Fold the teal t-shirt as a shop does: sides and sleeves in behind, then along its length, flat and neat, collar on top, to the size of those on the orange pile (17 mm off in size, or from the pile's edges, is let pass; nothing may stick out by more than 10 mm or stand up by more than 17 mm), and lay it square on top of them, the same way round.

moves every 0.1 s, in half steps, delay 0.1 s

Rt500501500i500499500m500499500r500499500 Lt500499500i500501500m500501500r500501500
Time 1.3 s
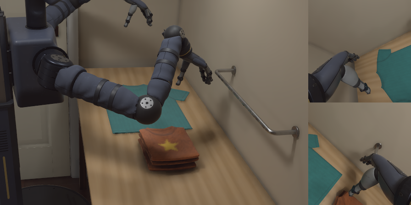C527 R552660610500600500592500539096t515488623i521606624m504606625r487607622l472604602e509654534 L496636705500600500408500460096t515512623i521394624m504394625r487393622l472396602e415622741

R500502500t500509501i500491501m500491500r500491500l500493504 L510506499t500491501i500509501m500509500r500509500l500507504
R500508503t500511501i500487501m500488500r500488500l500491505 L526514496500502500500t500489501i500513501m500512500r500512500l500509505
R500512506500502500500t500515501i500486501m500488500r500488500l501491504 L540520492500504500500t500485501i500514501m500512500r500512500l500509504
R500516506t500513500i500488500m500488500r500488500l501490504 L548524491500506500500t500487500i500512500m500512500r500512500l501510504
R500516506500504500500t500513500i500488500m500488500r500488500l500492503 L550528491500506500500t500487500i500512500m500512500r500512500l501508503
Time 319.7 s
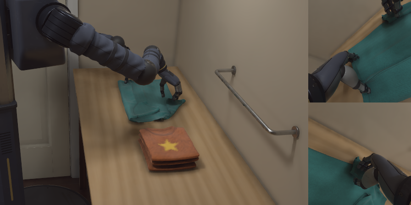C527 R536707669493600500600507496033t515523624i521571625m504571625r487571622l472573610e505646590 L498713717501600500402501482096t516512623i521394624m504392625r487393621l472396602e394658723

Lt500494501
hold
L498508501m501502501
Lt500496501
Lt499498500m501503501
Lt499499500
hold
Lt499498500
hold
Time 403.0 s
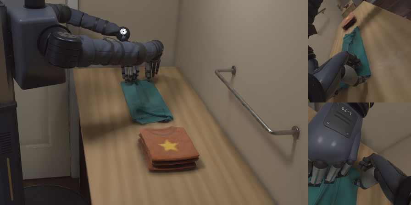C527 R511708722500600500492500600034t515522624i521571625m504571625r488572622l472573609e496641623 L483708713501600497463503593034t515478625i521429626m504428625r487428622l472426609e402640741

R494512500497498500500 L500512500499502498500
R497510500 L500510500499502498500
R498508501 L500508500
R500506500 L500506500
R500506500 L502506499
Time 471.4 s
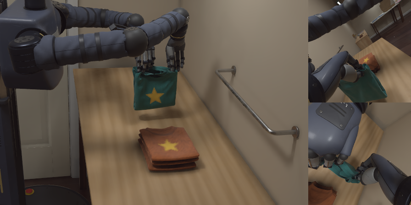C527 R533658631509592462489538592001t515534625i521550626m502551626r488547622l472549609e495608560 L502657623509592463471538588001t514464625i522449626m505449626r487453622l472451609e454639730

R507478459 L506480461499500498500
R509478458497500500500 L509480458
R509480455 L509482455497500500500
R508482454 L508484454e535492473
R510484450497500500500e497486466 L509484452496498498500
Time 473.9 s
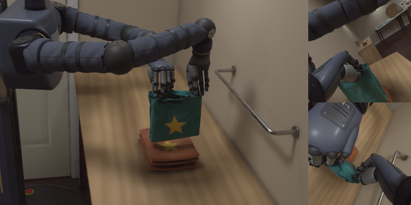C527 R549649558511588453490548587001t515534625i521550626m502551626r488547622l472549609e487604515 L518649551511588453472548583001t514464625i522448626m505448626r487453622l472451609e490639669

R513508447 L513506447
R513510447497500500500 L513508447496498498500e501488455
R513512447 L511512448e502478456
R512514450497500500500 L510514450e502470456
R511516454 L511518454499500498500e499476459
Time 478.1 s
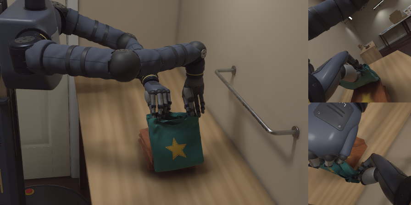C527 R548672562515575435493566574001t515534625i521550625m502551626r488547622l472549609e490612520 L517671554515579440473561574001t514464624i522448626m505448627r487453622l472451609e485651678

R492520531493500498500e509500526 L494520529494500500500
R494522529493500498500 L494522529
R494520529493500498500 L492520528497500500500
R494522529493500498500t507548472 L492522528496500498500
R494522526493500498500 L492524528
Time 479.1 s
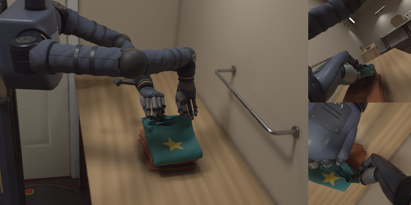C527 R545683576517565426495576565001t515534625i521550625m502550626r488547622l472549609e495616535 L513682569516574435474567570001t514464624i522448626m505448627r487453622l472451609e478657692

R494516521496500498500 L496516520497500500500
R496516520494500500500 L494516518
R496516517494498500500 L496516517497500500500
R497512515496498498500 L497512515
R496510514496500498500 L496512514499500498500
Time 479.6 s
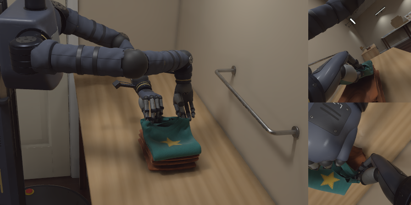C527 R544687581518561423496579561001t515534625i521550625m502550626r488547622l472549609e496619541 L512687574516573433475569568001t514464624i522448626m505448627r487453622l472451609e476657697

R498508510 L498508510
hold
R498502501
hold
L497500500
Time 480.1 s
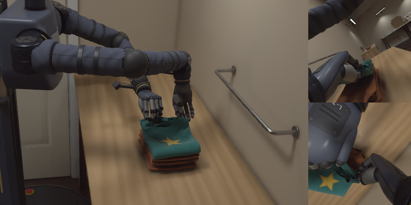C527 R543689583518560422496580560001t515534625i521550625m502550626r488547622l472549609e496620544 L512688575516572433475569568001t514464624i522448626m505448627r487453622l472451609e475657698

hold
hold
hold
R501500502497500500500 L500500500497500500500
R500502503496500498500 L500502503494500500500
R500504506496500498500 L498506507494500500500
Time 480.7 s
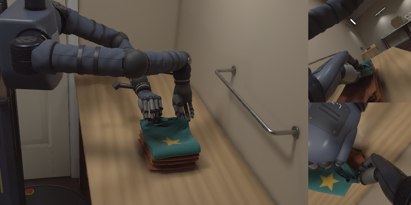C527 R543689583518560422496580560001t515534625i521550625m502550626r488547622l472549609e496620544 L512688575517572432475569568001t514464624i522448626m505448627r487453622l472451609e475657699

R498506507493500498500 L497506508493500498500
R498508507493500498500e501498520 L497506508493502498500
R499508508493500498500 L497508508490502498500
R499506508492500497500 L497508508490500498500
R497508508490500498500 L497510508490500498500
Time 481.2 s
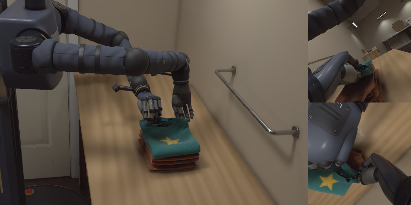C527 R543690584519555419498583555001t515534625i521550625m502550626r488547622l472549609e496620548 L511690577517567427477574563001t514463624i522448626m505448627r487453622l472451609e474656700

R498508507492500499500 L498508510490500498500
R499508508493500498500 L497508508492500499500
R499506508493500498500 L498508507492500499500
R500504506493500498500 L500506506493500498500
R498504504 L498504504496500498500
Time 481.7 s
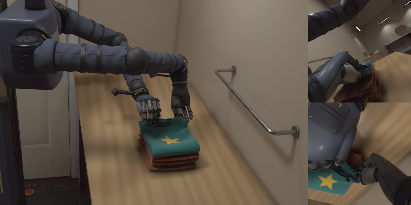C527 R543692586519548415499587549001t515534625i521550625m502550626r488547622l472549609e496622554 L511692579518560422478580556001t514463624i522448626m505447627r487453622l472451609e472658701

hold
hold
hold
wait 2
L498500501
L498500504
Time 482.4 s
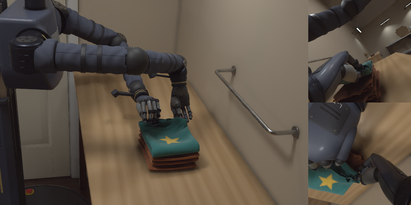C527 R543693587520547414500588548001t515534625i521550625m502550626r488547622l472549609e496622555 L511692579518559421478581555001t514463624i522448626m505447627r487453622l472451609e472659701

L498500507
hold
hold
L498500501
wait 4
R500498500503500500500t506547474i497474486 L500498500503500500500t507456475r501500500
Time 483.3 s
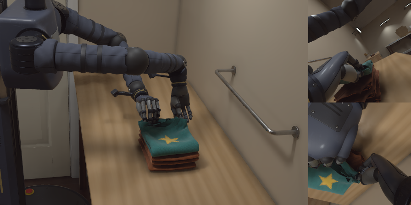C527 R543693587520547414500588548001t515534625i521550625m502550626r488547622l472549609e496622555 L510692580518559421478581555001t514463624i522448626m505447627r487453622l472451609e472658702

R500496500507500502500t504536483i498484492m502495495r499506501l499505501 L500496500504500502500t505468484i498518492m500508494r500494500l499494501
R502494499510500502500t501510495i500505499m501510499r499514501l498513501 L498496501504500502500t502493496i499498498m499492498r499487500l498485501
R500496500510498502500t500490500i500518501m501516500r500523500l499520501 L498498501506500500500t501513500i500484499m500484499r499479500l499478500
R498496501510498502500t500485500i499520501m501518500r500518500l501519499 L500496500506500500500t503517501i503482499m500485499r500484500l500484500
R500496500510500502500t500481501i499519499m502515500r501511499l503509499 L501496502506500500500t502519501i502482498m500486499r501491499l501491499
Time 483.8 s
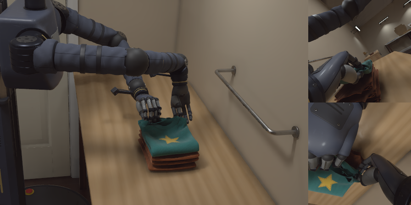C527 R543692587520553417498584554013t515534624i521561626m503562625r487564622l471565610e496622552 L510692581518562423478578558014t514466623i520439625m504437625r486437622l471434610e472657702

R500496500510500502500t500491500i499508499m501507500r501505500l502506499 L501498502506500500500t501509501i501492500m500494500r501494499l502495499
R500496500510500502500t500498500i500502499 L500498500507500502500t500502500i500499500m500498500
R500496500508500501500t500502500i500498500m500499500 Lt500498500
R500496500508500501500 L498496501506498500500m500501500l500499500
R500498503510500502500 L498498504507500502500i500501500
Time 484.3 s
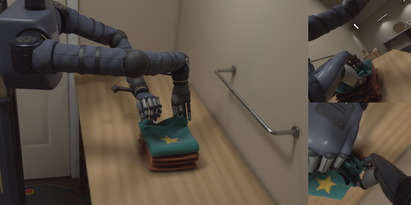C527 R543691587519560422497579561036t515522624i521572625m504572625r488572622l473573609e496621548 L510691581517566427477575562036t515479624i521428625m504428625r487428621l473426609e473656703

R498498504511500504500 L498498504510500502500
R497500505511500504500 L500500506511500501500
R497500508514500504500 L498500507513500502500
R497500508517500504500 L498498510514500504500
R497500508517500504500 L498498510514500504500
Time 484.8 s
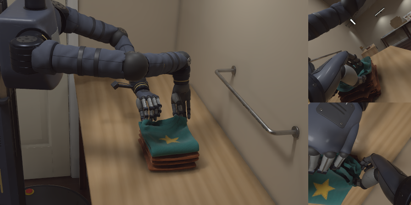C527 R542691589517569430494572569035t515522624i521571625m504572625r488572622l473574609e496622544 L510691583516573434475568569034t516478624i521429625m504429625r487428621l473426609e473653704

R496500511517500504500 L498500510517500504500
R496500511520500504500e497500481 L498500510517500504500e504488502
R496498511520500504500 L499498511517500504500e511470504
R498498510520500504500 L498500513517500504500e514462501
R496500511521500506500 L498498513520500504500e514460501
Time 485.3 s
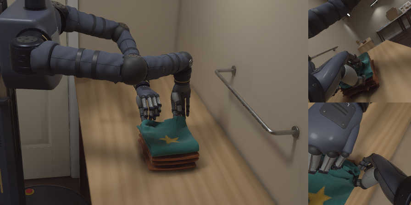C527 R541692592514580441492560579034t515522624i521571625m504572625r488572622l473574609e496623539 L509692586513582444473557577034t516478624i521429625m504429625r487428621l473426609e475648705

R496500511521500506500 L496500511520500504500e513464500
R496500511520500504500 L498500510518502503500e513466497
R495498512520500504500 L499498511517500504500e512468495
R495500510520500504500 L499498511517500504500e510472494
R496500511518502503500 L498500510517500504500e510470494
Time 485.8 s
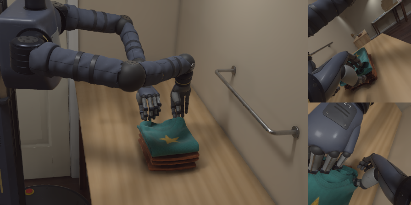C527 R540692596510590459489542590034t515522624i521571625m504572625r488572622l473574609e494626533 L509692590510591460470541586034t516478624i521429625m504429625r487428621l473426609e478639705

R497500508515502503500 L498500510514500504500
R498498507514500504500 L498500510513500502500
R498500507514500504500 L498498507513500502500
R498500507511500504500 L498498504510500502500
R498500504 L497500503
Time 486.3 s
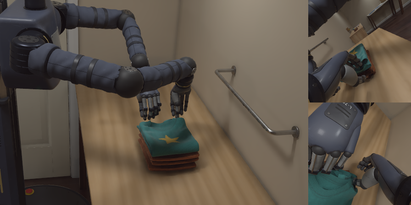C527 R539692599507596472489529595034t515522624i521571625m504572625r488572622l473574609e493629529 L508692593507596471470529591034t516478624i521429625m504429625r487428621l473426609e480632704

hold
L500500503501500502500
hold
hold
R500492500497502500500t500496500i500504500m500504500r500504500l500505500 L500494497496500498500t499505500i500495500m500495500r500495500l500495500
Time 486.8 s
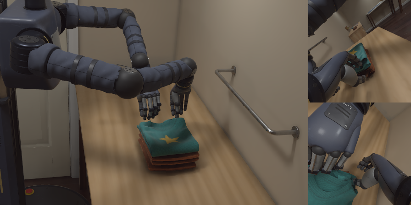C527 R539692600506596473488528595034t515522624i521571625m504572625r488572622l473574609e493630529 L508692593506596473469528591034t516478624i521429625m504429625r487428621l473426609e481631703

R500484500494504500500t500495500i500506500m500505500r500505500l500506500 L500486497493500495500
R500478497490506501500 L499482496490500495500m500495500
R499478493487506500500 L499484490489500496500r500498500l500498500
R500480487487506500500 L500486482488500495500t500501500
R501482483487506500500 L499488474488500495500
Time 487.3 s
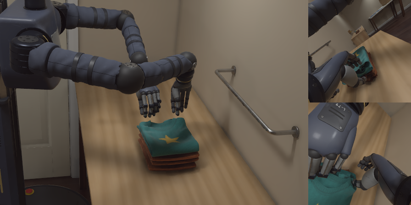C527 R539688598505594465493535593044t515518624i521577625m504577625r488577622l473579609e494626531 L508688591509594466471535589044t515483624i521424625m504423625r487423621l473421609e479633705

R503488479487508500500 L500490469489500493500
R503490476487508500500 L500496466489500493500
R502496477489506502500 L500500466490500495500
R500498479491504502500 L501500470492498497500
R500500487494502500500t500499500 L500500482
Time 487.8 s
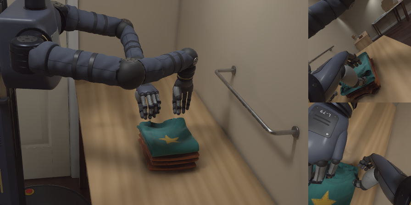C527 R539685592501589455498545589045t515517624i521577625m504577625r488577622l473579609e494623531 L508687582514589457473545585045t515483624i521424625m504423625r487423621l473421609e479642701

L498500494496500498500
hold
R501498502 L500500503500500500500
hold
L502500499
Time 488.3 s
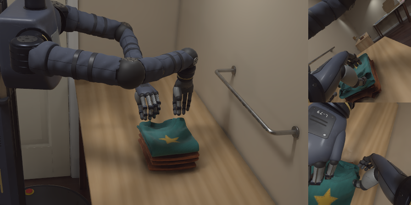C527 R540685591502588453498547588045t515517624i521577625m504577625r488577622l473579609e494622531 L508687581515588455472547584045t515483624i521424625m504423625r487423621l473421609e479646700

hold
Rt500497500i501504501m500502500r500499499
Rt500488501i501513502m500509501r500487494l501494500
Rt500478500i502521500m501519501r501469477l503475492
Rt500475499i502521499m502525500r502466458l506460471
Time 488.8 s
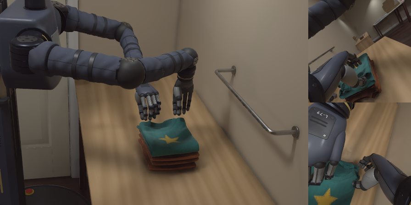C527 R540685591502588453498547588059t515510625i522586627m504582626r488569618l473576609e494622531 L508687581515588455472547584045t515483624i521424625m504423625r487423621l473421609e479645700

Rt500482498i502515498m502521499r502477455l505467456
Ri501509498r501493468l503485460
Rt500497499l500498478
Rl500501493
Rt500503501i500495501m500496500r500500498l500501498
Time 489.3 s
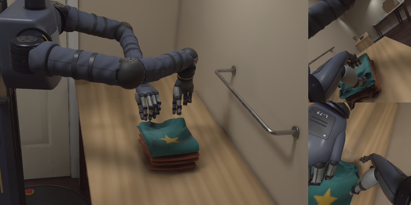C527 R540685591502588453498547588096t515488623i524606624m506606625r490540568l479538561e494622531 L508687581515588455472547584045t515483624i521424625m504423625r487423621l473421609e479645700

R499502498t500512501i500488501m500488500
R500502497t500516501i500488501 L499502498
R500502497i500489500m500488500
R500502497t500510500i500489500m500488500 L499504498
R499502496t500514500i500489500m500488500 L500504497
